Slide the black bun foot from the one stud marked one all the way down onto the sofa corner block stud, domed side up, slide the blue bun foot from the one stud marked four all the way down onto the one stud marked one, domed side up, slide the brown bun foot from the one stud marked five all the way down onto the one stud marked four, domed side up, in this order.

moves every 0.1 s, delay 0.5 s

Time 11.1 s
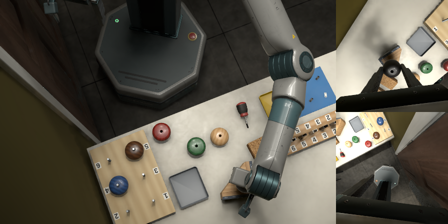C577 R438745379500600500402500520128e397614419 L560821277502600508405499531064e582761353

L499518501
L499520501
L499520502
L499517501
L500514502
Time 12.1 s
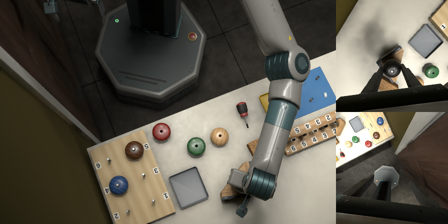C577 R438745379500600500402500520128e397614419 L560833277502600508405499531064e580765354

L499499501500500500510
L499498501500500500523
hold
hold
hold
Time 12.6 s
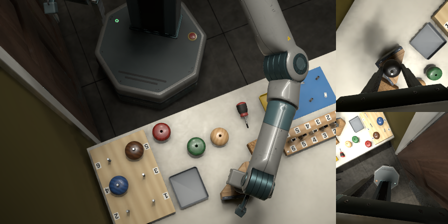C577 R438745379500600500402500520128e397614419 L560835277502600507405500531064e580766355

hold
L499488502
L499475502
L496456501
L491445501499501500500e503485493
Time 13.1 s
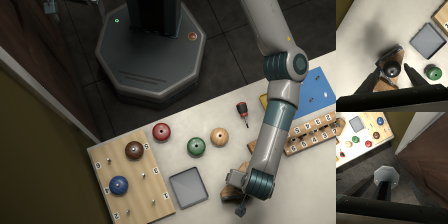C577 R438745379500600500402500520128e397614419 L560835277502600507405500531087e580766354

L473449500497503501500
L453462500495505503500e491494490
L436481500494506504500e486499490
L428494500493507505500
L425502500493507505500
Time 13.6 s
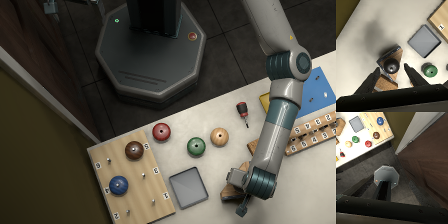C577 R438745379500600500402500520128e397614419 L559827277502600507405500531087e581764354

L423505500492508505500
L423506500492508505500
L423506500492508505500
L423506500492508505500
L423506500491507505500
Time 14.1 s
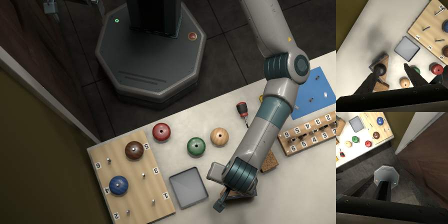C577 R437745379500600500402500520128e397614419 L540816276499600500407499538087e579762351

L423506500491507505500e459516495
L423506500491508505500e457516495
L423506500492508505500
L423506500492508505500
L423506500491507505500
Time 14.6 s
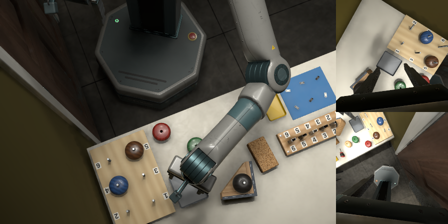C577 R438745379500600500402500520128e397614419 L510819275492599490412498548087e568767348

L426508500491507505500
L436513501493506504500
L449518500494505504500
L467519501
L482517501
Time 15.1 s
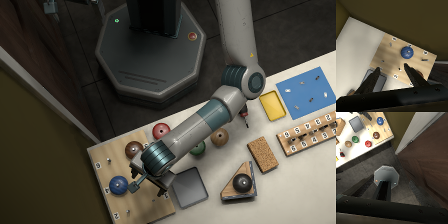C577 R437745379500600500402500520128e397615419 L480822273485597480418499557087e552773346

L493511501
L497506501
L499502501
hold
hold
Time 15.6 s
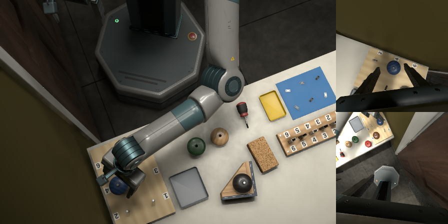C577 R437745379500600500402500520128e397614419 L458829273479594473422500562087e536777345

hold
L500499501
hold
L501499501
hold
L501499501
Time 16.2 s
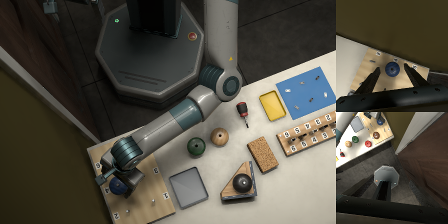C577 R437745379500600500402500520128e397615419 L457831273478594473422500562087e536777346

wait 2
L500507501500500500497
L500515501500500500493
L500525501
L500528501
L500525501e493510508
L501519501499500500500
L500511501
hold
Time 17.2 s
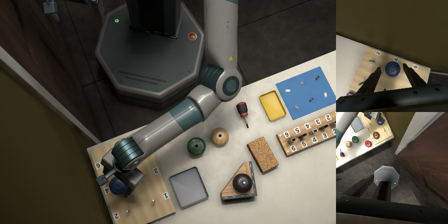C577 R437745379500600500402500520128e397615419 L457834273478594473422500562080e536778346

hold
L500500501500500500460
L500499501500500500460
L500499501500500500460
L501498501500500500490
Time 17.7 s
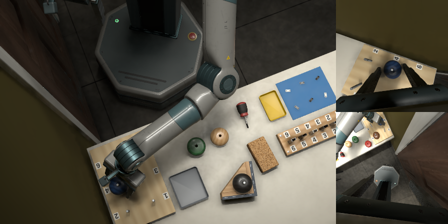C577 R437745379500600500402500520128e397614419 L457842273478594473422500562080e534781349

L500498501500500500490
L500498501500500500490
hold
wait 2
L500499501
hold
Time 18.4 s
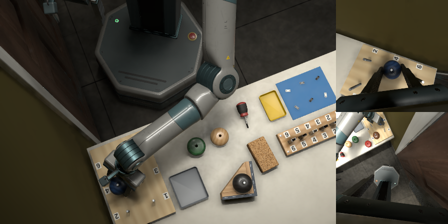C577 R437745379500600500402500520128e397614419 L457843273478594473422500563064e534782349

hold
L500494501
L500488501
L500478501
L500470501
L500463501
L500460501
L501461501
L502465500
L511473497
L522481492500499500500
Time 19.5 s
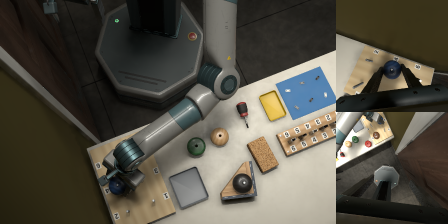C577 R437745379500600500402500520128e397614419 L457836273478594473422500563064e536779347

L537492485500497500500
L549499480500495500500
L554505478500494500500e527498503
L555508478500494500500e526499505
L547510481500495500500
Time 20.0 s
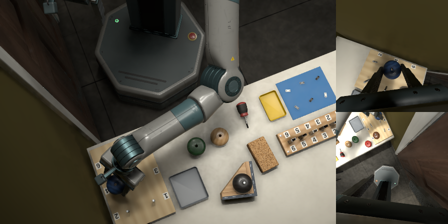C577 R437745379500600500402500520128e397614419 L458824272478594473422500563064e537775345

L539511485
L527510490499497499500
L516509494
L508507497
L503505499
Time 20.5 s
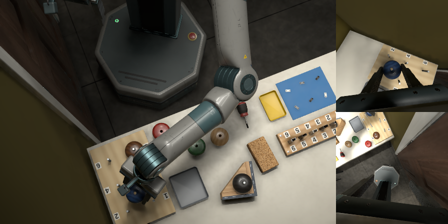C577 R437745379500600500402500520128e397614419 L475823265479594472418499558064e547773345

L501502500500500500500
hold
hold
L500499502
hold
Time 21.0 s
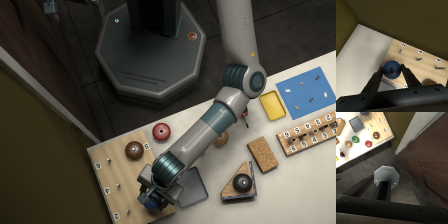C577 R437745379500600500402500520128e397614419 L487828261481594471416500555064e552774347

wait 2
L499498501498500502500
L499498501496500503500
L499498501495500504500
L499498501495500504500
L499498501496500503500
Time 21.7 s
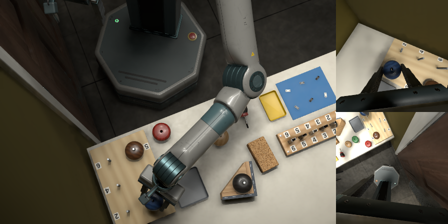C577 R437745379500600500402500520128e397614419 L487829261481594471416500555064e553774347

hold
L499499501498500501500
hold
hold
L500498501
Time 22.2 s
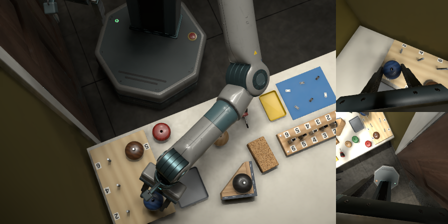C577 R438745379500600500402500520128e397614419 L487829261477591466416499555064e555775349

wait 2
L500500501
L500502501
L499505501
L499506501
L499508501
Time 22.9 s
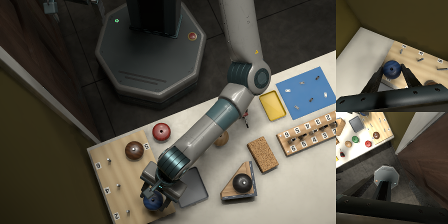C577 R437745379500600500402500520128e397614419 L487829261476590464416499555064e556777350

L500511501
L500515501500500500500
L500519501
L500520501
L500521501
L500518501
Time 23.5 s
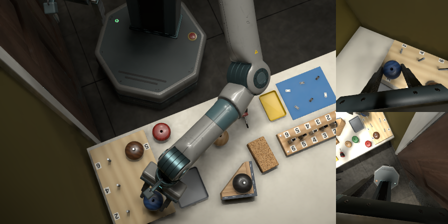C577 R437745379500600500402500520128e397614419 L487831260476590464416499555064e556777351

L500514501
L500509501
L500506501
hold
hold
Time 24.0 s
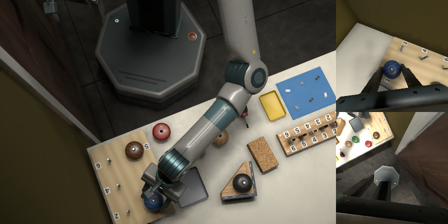C577 R437745379500600500402500520128e397614419 L487839260476590465417499555064e555780352

hold
L500499501500500500510
L500498501500500500522
hold
hold
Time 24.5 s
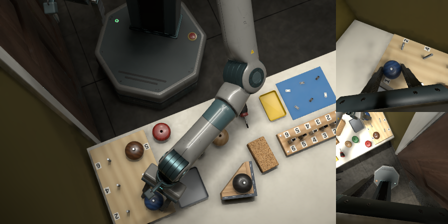C577 R437745379500600500402500520128e397614419 L487842260476590464416499555064e554781353

hold
hold
hold
hold
hold
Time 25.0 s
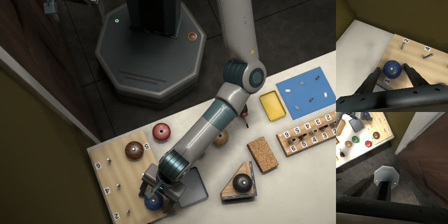C577 R437745379500600500402500520128e397614419 L487843260476590464416499555086e554781353

L500487501
L500474502
L499455504
L496443510500501500500
L488448527501502499500e508492496
L481462546502503498500
L474480562503504498500
L472492570503505498500
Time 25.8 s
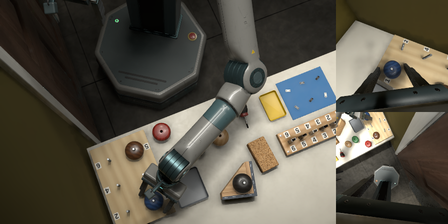C577 R437745379500600500402500520128e397614419 L487840260476590464416499555086e555780352

L471501573503505498500
L471506572503505498500
L474513564503505498500
L478517553503504498500
L485520536
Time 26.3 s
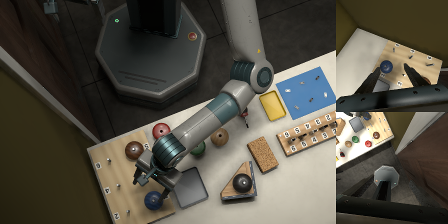C577 R437745379500600500402500520128e397614419 L481822274476591466418500557086e559779353

L491518522
L496513511501501500500
L499507504
L500503502
hold
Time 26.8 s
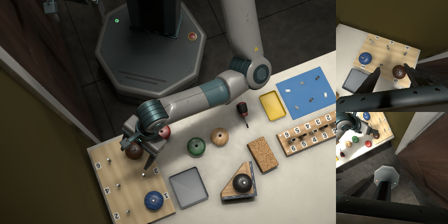C577 R437745379500600500402500520128e397614419 L471825297477592470422500562086e558785358

hold
hold
L500507501500500500497
L500515501500500500494
L500525501
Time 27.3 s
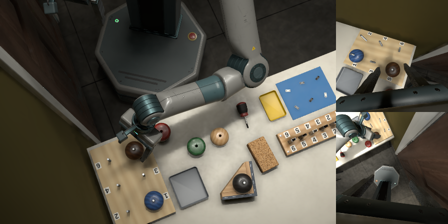C577 R437745379500600500402500520128e397614419 L469831302476593472422500563086e558787360

L499528501
L499525501
L499519501
L499511501
hold
L500501501
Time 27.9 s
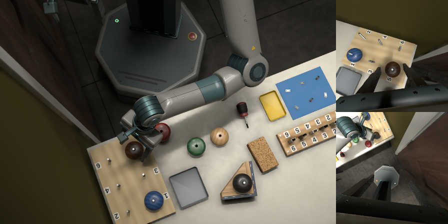C577 R437745379500600500402500520128e397614419 L469836302476593472422499563080e558789362

L500499501499500500460
L500499501499500500460
L500499501500500500460
L500499501500500500490
L500499501500500500490
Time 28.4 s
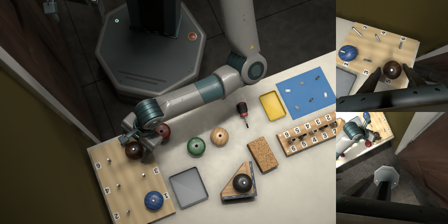C577 R437745379500600500402500520128e397614419 L469842302476593472423499563080e557791363

L500499501500500499490
hold
hold
hold
hold
hold
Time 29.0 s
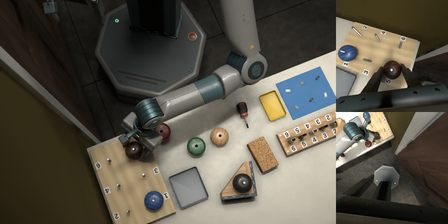C577 R437745379500600500402500520128e397614419 L469842302476593472423499563064e558791364

L500496501
L500493501
L500487501
L500481501
L500478501
L500476501
L500476501
L500475501
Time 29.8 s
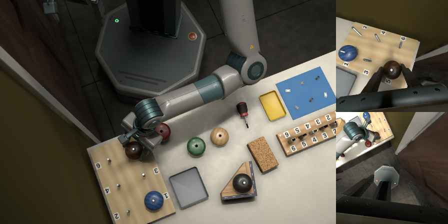C577 R437745379500600500402500520128e397614419 L469842302477593472423500563064e557791363

L500476501e497495494
L500476501
L500476501
L498475499
L495478491
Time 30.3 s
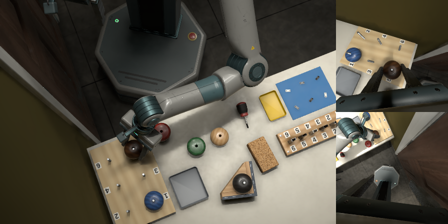C577 R437745379500600500402500520128e397614419 L469834302477593472422500563064e558788361

L490484479
L484493465
L478499453
L476505447
L476507447
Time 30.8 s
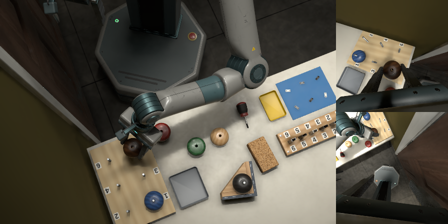C577 R437745379500600500402500520128e397614419 L469825302477593472423500563064e557786358

L479509454499499500500
L484509463
L489510475
L493509484
L497507492
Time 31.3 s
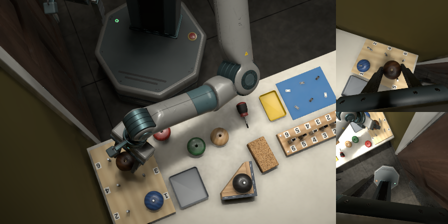C577 R437745379500600500402500520128e397614419 L463823286477594473423500563064e545779349

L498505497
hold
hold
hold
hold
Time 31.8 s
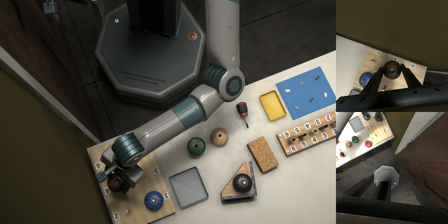C577 R437745379500600500402500520128e397614419 L457827273478593472422500563064e537777346

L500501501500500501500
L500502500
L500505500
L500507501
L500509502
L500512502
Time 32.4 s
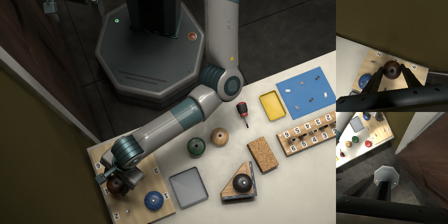C577 R437745379500600500402500520128e397614419 L457828273477593472422500563064e537777346

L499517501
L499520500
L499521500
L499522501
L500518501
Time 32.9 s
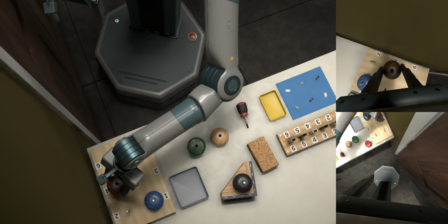C577 R437745379500600500402500520128e397614419 L457830272477593472422499563064e537778347

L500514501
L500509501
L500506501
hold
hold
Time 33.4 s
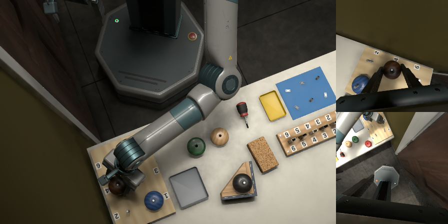C577 R437745379500600500402500520128e397614419 L457839272477593472422499563064e536781349

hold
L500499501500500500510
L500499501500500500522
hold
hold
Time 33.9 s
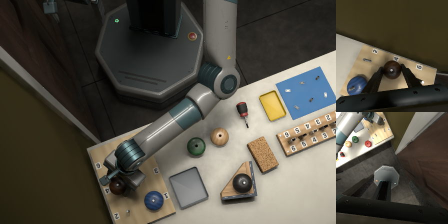C577 R437745379500600500402500520128e397614419 L457842272477593472422499563064e535781349

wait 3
L499497501
L500488501
L500476501e500495496
L501459502e503491493
L503446506
L509439514
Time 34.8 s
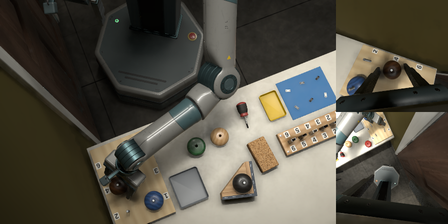C577 R437745379500600500402500520128e397614419 L457842272477593472422499563086e535781349

L515439522
L518447527
L519457527
L515468523
L511478517
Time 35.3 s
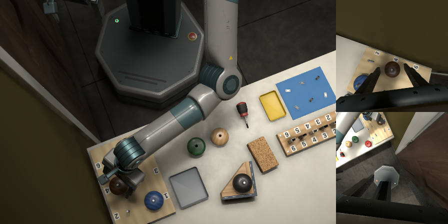C577 R437745379500600500402500520128e397614419 L457833273476593472422499563086e537779348

L506487510
hold
hold
L500499502
hold
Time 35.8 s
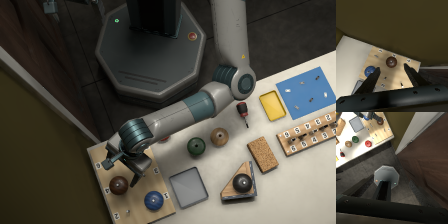C577 R437745379500600500402500520128e397614419 L463813282476593471422500563086e546775346

hold
hold
hold
hold
hold
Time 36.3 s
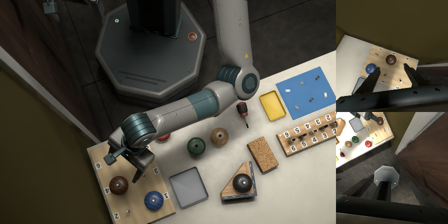C577 R437745379500600500402500520128e397614419 L465810284477593472422499563086e548775346

hold
hold
hold
hold
hold
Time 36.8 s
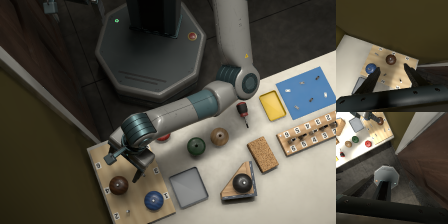C577 R437745379500600500402500520128e397614419 L465810284477593472422499563086e548775346

done
